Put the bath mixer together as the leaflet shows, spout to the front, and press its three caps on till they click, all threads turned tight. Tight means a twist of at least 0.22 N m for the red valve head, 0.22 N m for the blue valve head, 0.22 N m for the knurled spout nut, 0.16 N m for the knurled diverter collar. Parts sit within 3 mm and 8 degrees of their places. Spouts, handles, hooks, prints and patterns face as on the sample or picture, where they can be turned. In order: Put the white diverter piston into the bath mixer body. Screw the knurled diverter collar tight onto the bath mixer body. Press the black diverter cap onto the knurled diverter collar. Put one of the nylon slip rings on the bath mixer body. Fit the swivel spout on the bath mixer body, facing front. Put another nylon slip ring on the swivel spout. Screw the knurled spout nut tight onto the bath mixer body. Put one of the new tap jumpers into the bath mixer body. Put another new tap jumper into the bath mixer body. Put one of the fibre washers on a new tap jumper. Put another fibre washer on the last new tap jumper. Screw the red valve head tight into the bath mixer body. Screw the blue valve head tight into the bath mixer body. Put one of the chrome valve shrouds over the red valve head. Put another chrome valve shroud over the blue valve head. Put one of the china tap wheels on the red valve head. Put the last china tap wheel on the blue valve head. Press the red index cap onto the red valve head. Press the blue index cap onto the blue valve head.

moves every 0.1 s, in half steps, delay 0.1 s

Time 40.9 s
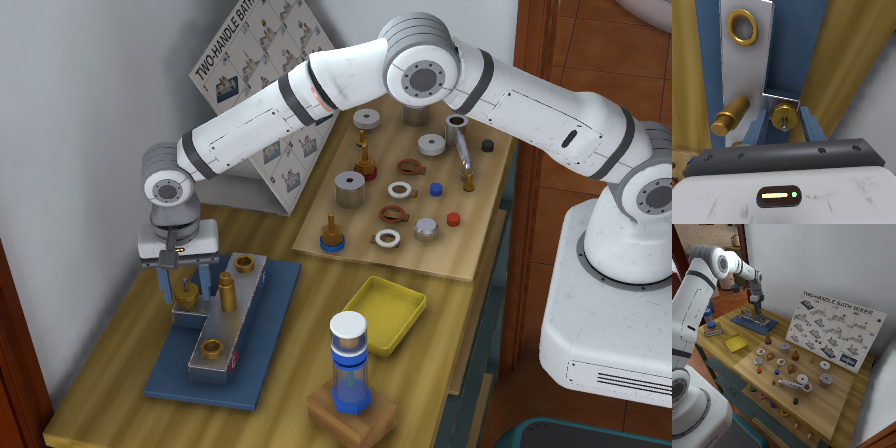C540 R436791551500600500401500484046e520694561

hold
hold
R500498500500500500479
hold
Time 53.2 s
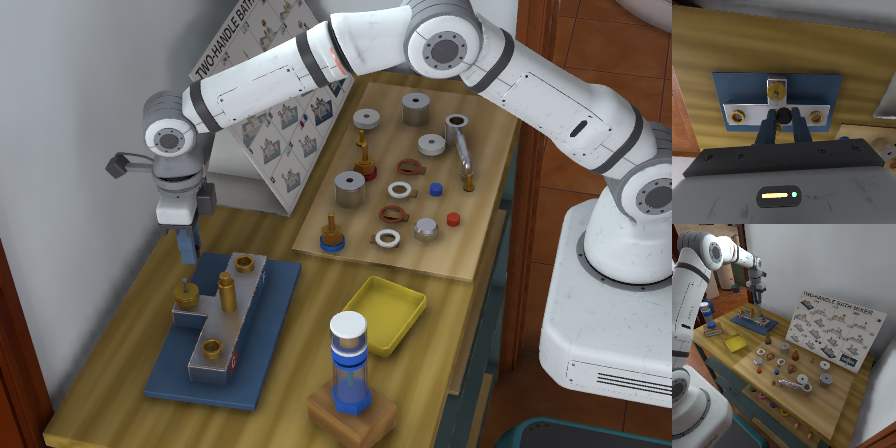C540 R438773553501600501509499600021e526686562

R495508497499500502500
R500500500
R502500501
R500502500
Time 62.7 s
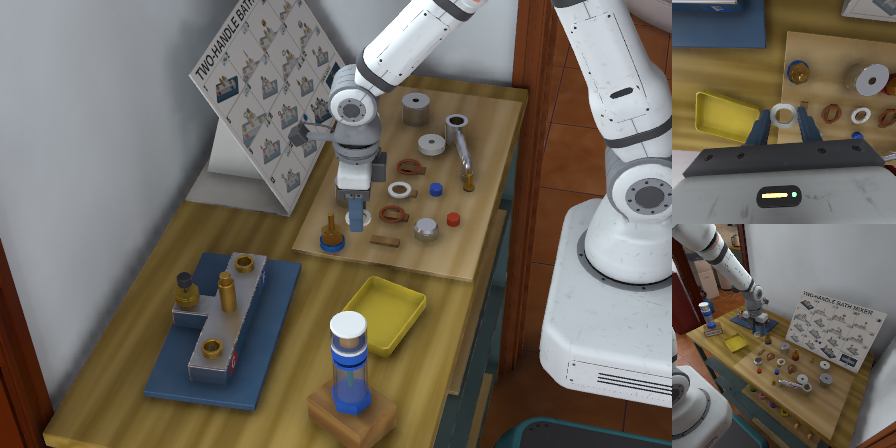C540 R497782583500600500510500600038e563658575

R404468426
R405466427
R403466428
R403470428
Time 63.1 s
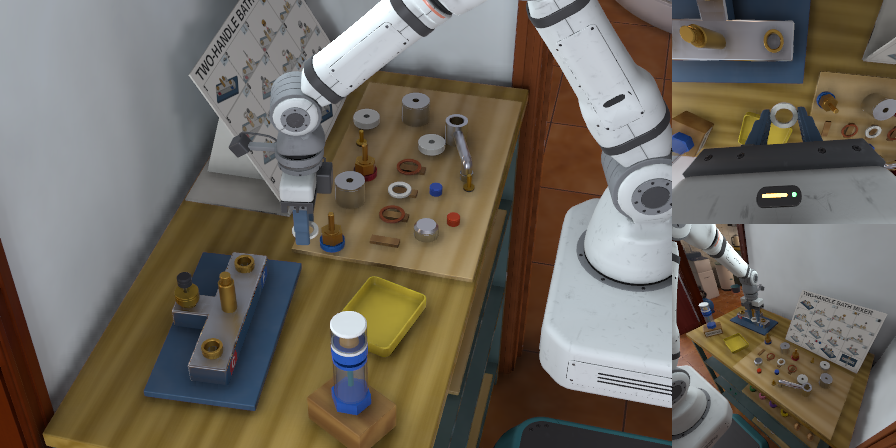C540 R477775568500600500510500600038e553662569

R404480426
R409490429
R428506444
R451518464
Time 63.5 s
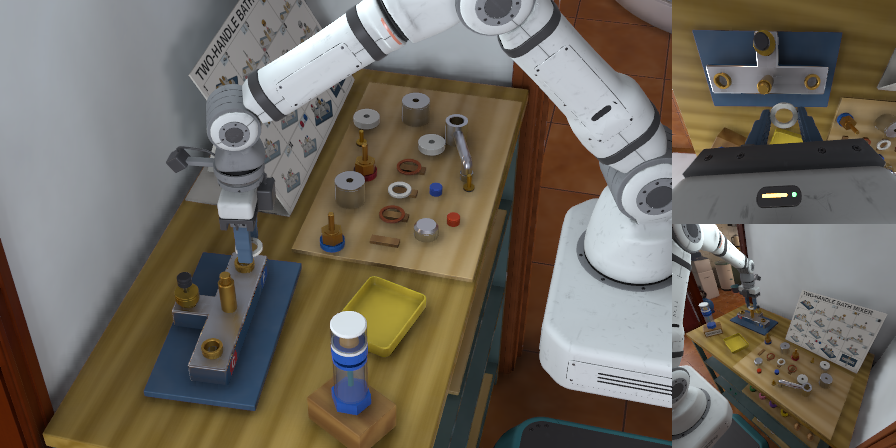C540 R458770553501600500510500600038e541671562

R477516483
R492506493
hold
hold
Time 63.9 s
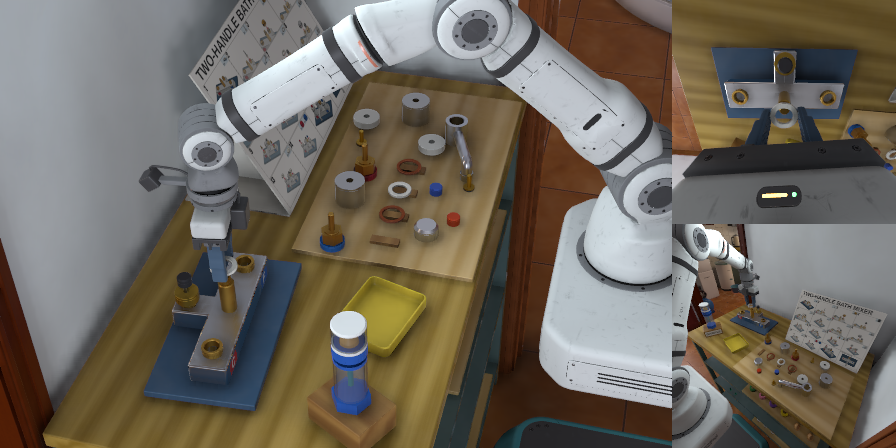C540 R451773548500600500510500600038e535676560

hold
hold
hold
R502500501
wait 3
R500514500
R499530502
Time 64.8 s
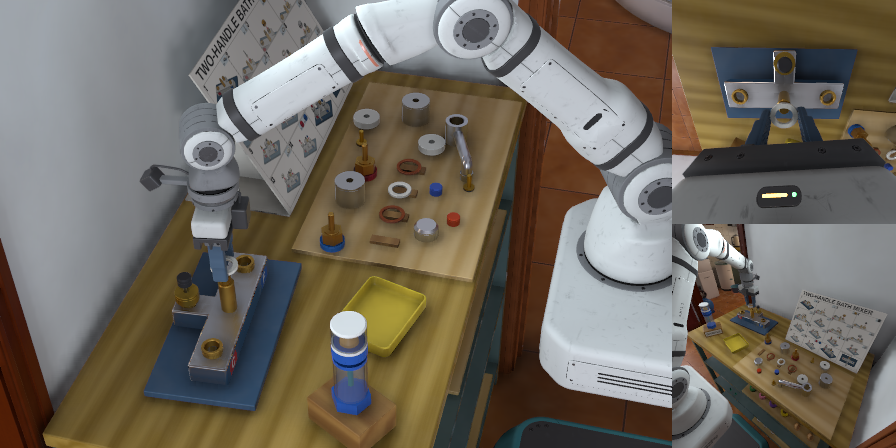C540 R451773548500600500510500600038e535676560

R499542502
R500544500
R503544499
R503542499
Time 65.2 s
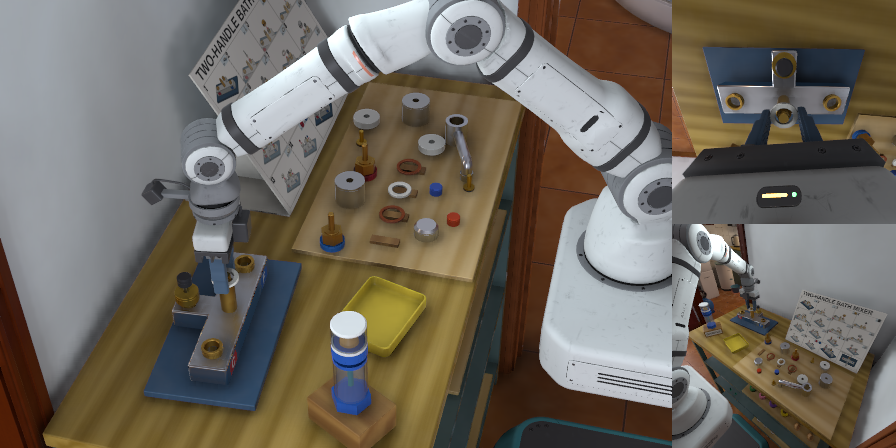C540 R451780548500600500510500600038e533679560

R500542500
R500542500
R500536500
R500528500
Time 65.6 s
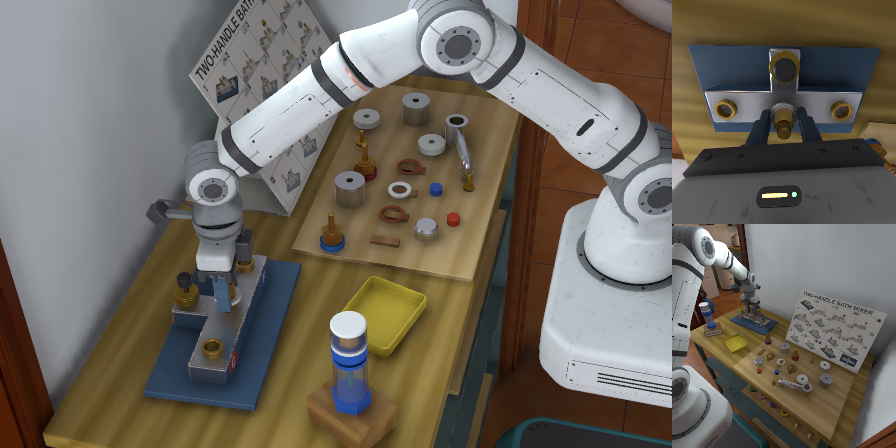C540 R451789548500600500510500600038e530682559

R500516500
hold
hold
hold
